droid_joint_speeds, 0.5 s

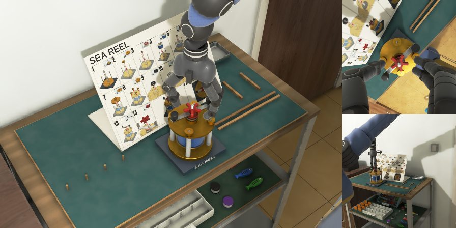R joints 128 23 -121 122 -60 22 -21, 620 -47 190, 0 0 -100, -90 -44 0, 71, tips 0 -46 176, 15 48 178, -15 47 178. Torso joints 673. Base. Camera 54 594 1039, 49 -49 -72, -70 -72 1

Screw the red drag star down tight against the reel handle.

[0.00, 0.00, 0.00, 0.01, 0.00, 0.00, 0.01, 0.53, 0.000, 0.002, 0.001, 0.000, 0.000, 0.000, 0.000, 0.000, 0.000, 0.000, 0.000, 0.000, 0.000]
